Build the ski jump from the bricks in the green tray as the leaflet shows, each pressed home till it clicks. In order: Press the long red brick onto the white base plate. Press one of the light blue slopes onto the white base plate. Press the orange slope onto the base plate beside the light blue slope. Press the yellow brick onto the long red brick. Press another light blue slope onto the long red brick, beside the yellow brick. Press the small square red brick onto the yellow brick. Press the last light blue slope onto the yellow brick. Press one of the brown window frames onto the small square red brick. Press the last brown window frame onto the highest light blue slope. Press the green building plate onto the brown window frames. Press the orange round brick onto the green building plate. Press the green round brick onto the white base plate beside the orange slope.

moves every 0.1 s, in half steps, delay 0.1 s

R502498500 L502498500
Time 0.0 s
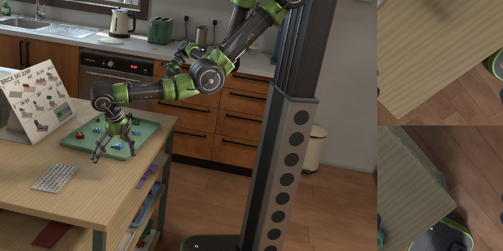C522 R495670777495600505574500567126t500425646i512574647m488574647e556609712 L453669570493600501583505556126t500575645i512426647m488426647e524591577

L490488497498496504500
L471474494497492508500
L443450491495486516500
L421428487494478523500
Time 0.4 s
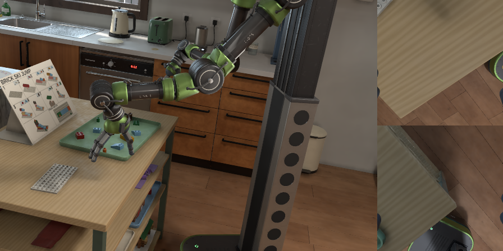C522 R495670777495600505574500567126t500425646i512574647m488574647e556609712 L450667570491600500581507558126t500575645i512426647m488426647e524591577

L398404485494472529500
L386382482495466535500
L380366482497464538500
L380354482499462538500
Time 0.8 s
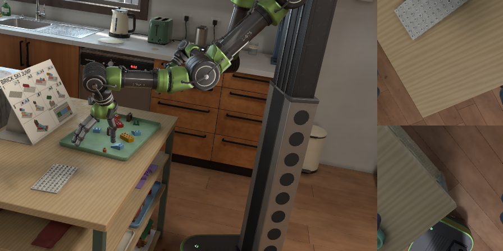C522 R495670777495600505574500567126t500425646i512574647m488574647e556609712 L434652567476597494569521569126t500575645i512426647m488426647e520588576

L386344486503462538500
L393338487505462540500
L401332490507462540500
L409328494511462539500
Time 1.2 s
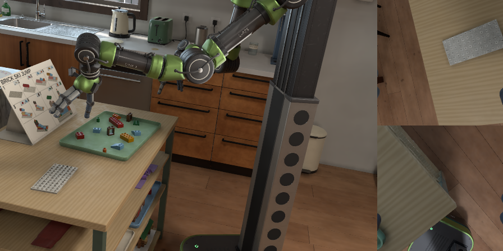C522 R495670777495600505574500567126t500425646i512574647m488574647e556609712 L415628565459590488548533582126t500575645i512426647m488426647e515583575

L419322497515464537500
L428318500517464537500
L438318503519466537500
L446320505521470536500
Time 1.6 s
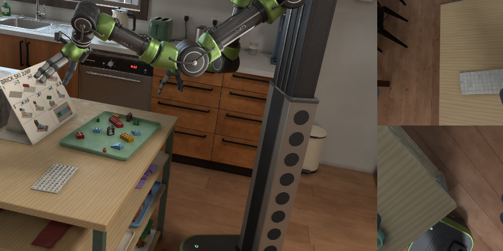C522 R495670777495600505574500567126t500425646i512574647m488574647e556609712 L400597564442580484520533592126t500575645i512426647m488426647e509576574

L458332508521474534500
L468348507521478530500
L481374508518482525500
L487396507516486519500
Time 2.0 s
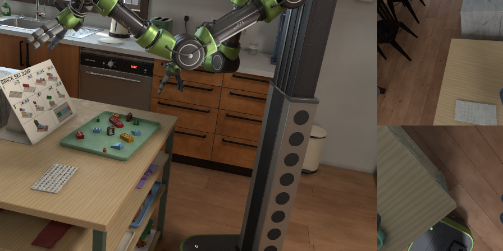C522 R495670777495600505574500567126t500425646i512574647m488574647e556609712 L394574565433572484504526597126t500575645i512426647m488426647e506572573

L494428504511490513500
L498458502
hold
hold
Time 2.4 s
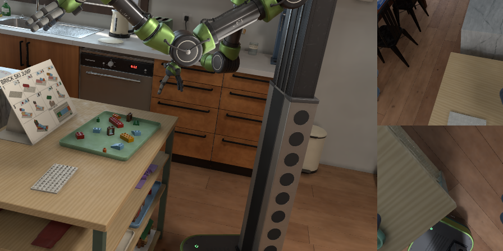C522 R495670777495600505574500567126t500425646i512574647m488574647e556609712 L392563566429568484497520598126t500575645i512426647m488426647e504569573

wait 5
L506498497
hold
hold
hold
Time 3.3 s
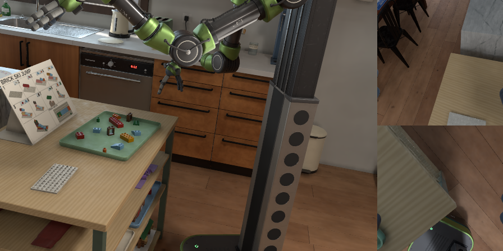C522 R495670777495600505574500567126t500425646i512574647m488574647e556609712 L393563566428568484497520598126t500575645i512426647m488426647e504569573

hold
B500500498
B501500491
B502501482
B503502473
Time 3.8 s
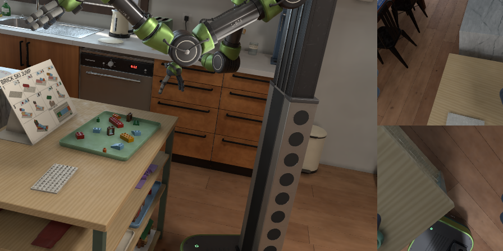C522 R497669778495600506575500566126t500425646i512574647m488574647e556609712 L391563569428568485499520598126t500575645i512426647m488426647e503569573

B503502464
B504502456
B505502448
B506502441
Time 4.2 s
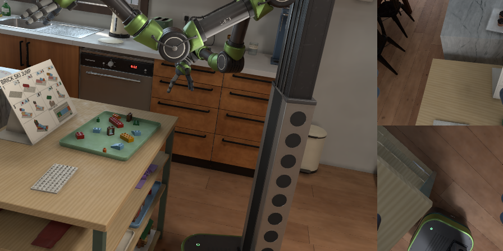C522 R513670788496600506583500555126t500425646i512574647m488574647e564609715 L381563595427568495511520597126t500575645i512426647m488426647e492569585

B507503435
B507503430
B508503425
B508503420
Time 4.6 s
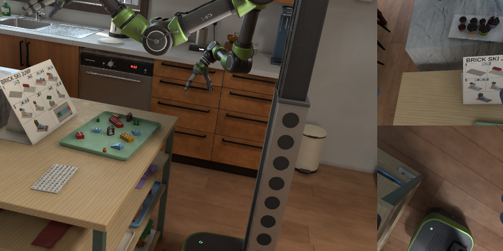C522 R541670800497600507593500537126t500425646i512574647m488574647e575609718 L372563637427568510531520593126t500575645i512426647m488426647e479569605

B508504417
B508504416
B509504415
B509503415
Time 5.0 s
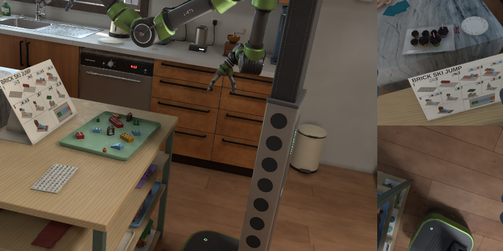C522 R572670805499600507599500517126t500425646i512574647m488574647e586609718 L372563682431568525550520584126t500575645i512426647m488426647e471569625

B508503416
B508503419
B508504422
B507503426
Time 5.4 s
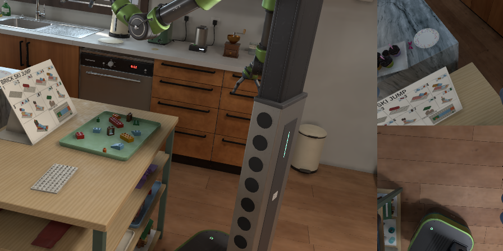C522 R612670803501600507599500490126t500425646i512574647m488574647e604609715 L386563738440568542571520568126t500575645i512426647m488426647e465569660

R500498496 B507503431
B506503437
B506503443
B505502450
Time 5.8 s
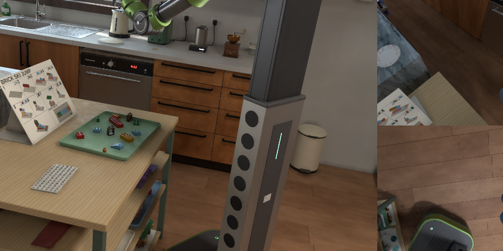C522 R635670796502600507596500473126t500425646i512574647m488574647e612609711 L402563770448568552581520555126t500575645i512426647m488426647e467569677

B504502458
B503501467
B502501476
B502501485
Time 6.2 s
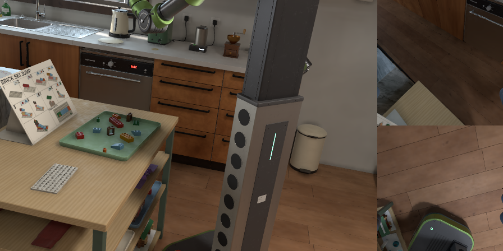C522 R652670789503600507592500461126t500425646i512574647m488574647e619609706 L417563792455568558587520545126t500575645i512426647m488426647e471569694

hold
hold
hold
hold
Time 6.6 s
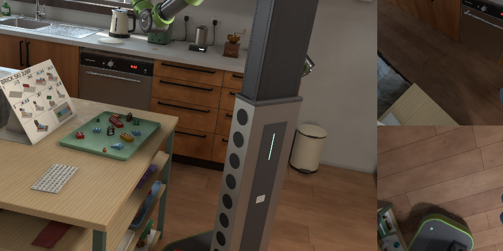C522 R653670788503600506592500460126t500425646i512574647m488574647e619609706 L418563793456568558588520544126t500575645i512426647m488426647e471569695

hold
hold
L503516484498500498500t500491500i500509500m500509500
L505538467496500494500t500488500i500512500m500512500
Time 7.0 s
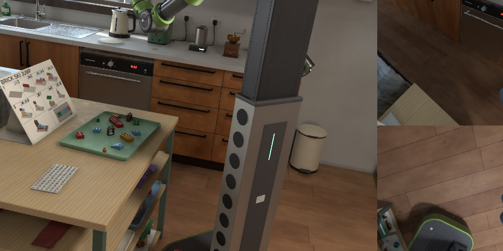C522 R653670788503600506592500460126t500425646i512574647m488574647e619609706 L419563793456568558588520544126t500575645i512426647m488426647e471569695

L508566447489498487500t500489500i500511500m500511500
L508588431482498477500t500489499i500511499m500511499
L509608417471496470500t500489500i500511500m500511500
L512622407467496465500t500489500i500511500m500511500
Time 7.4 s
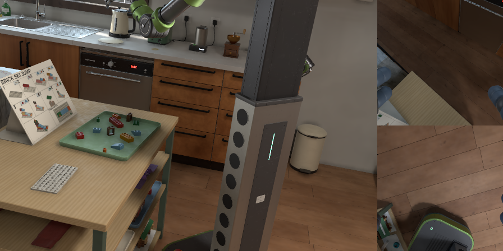C522 R653670788503600506592500460126t500425646i512574647m488574647e619609706 L420573786461575553589516543102t500560646i512442647m488442647e472574691

L516630402471494470500t500488500i500512500m500512500
L517632398478492478500t500488500i500512500m500512500
L517634398487490487500t500489500i500512500m500512500
L517634396493490491500t500488500i500512500m500512500
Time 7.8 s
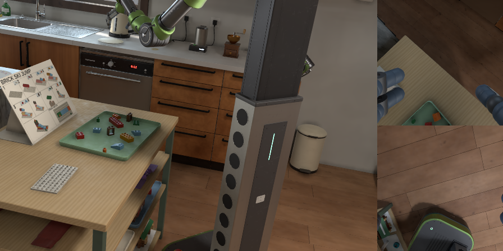C522 R653670788503600506592500460126t500425646i512574647m488574647e619609706 L423594771472587541589508544074t500546646i512455647m488455647e473582683

L519636396496490494500t500488500i500512500m500512500
L519636396498490496500t500496500i500503500m500503500
L519636398498488496500t500486497i500511498m500511498
L517636398498488496500t500497500i500502500m500502500
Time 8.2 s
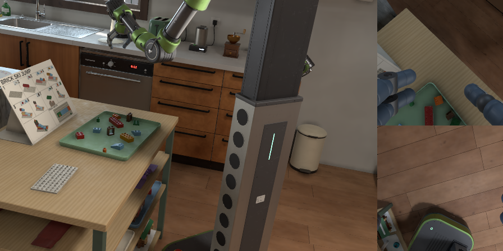C522 R653670788503600507592500460126t500425646i512574647m488574647e619609706 L426615755473589537587506549053t500535646i512466647m488466647e481594670

L517636398498488496500t500486497i500511498m500511498
L517636398496490496500t500502501i500500501m500500501
L518638402485490489500t500503501
L516640408474490480500
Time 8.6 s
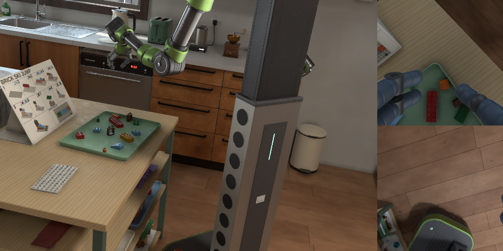C522 R653670788503600506592500460126t500425646i512574647m488574647e619609706 L429640737473591533584505555040t500529645i512472646m488472646e493604653

L513640419461490467500
L510638429452492458500i500499500m500499500
L505628443454494460500
L504612457463496467500
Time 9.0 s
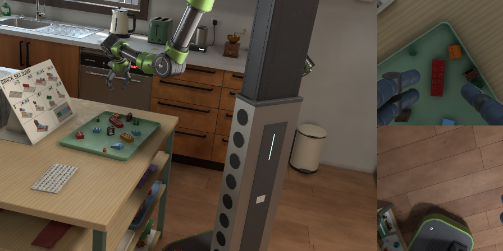C522 R653670788503600507592500460126t500425646i512574647m488574647e619609706 L431660726488598514582502558044t500531646i512470647m488470647e492604653

L504590472476496480500
L504568482
L503542488
L503522494498500498500
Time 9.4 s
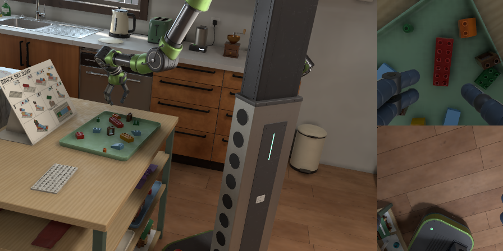C522 R653670788503600506592500460126t500425646i512574647m488574647e619609706 L432674721499600500581500559045t500532646i512470647m488470647e485600658

hold
hold
hold
hold
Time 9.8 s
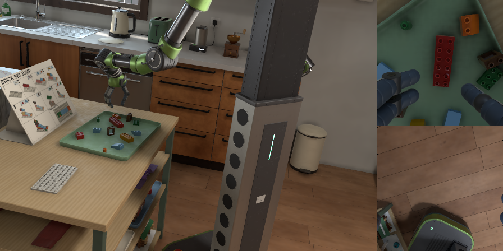C522 R653670788503600506592500460126t500425646i512574647m488574647e619609706 L432676721500600500581500559045t500532646i512470647m488470647e484600659

L500498498
hold
hold
L500498498
L500498500
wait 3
